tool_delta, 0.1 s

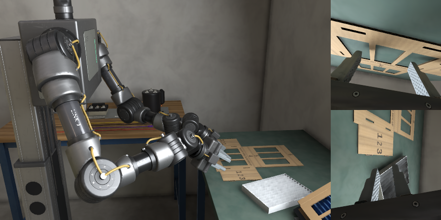R 198 507 912, 72 59 36, 52 -81 27, 24. L 247 579 1137, 73 68 2, -3 0 100, 86. Base. Camera 602, -1 31 95, 100 2 0

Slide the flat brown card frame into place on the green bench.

R501499499499500504500 L500500501500500500500 B500500500
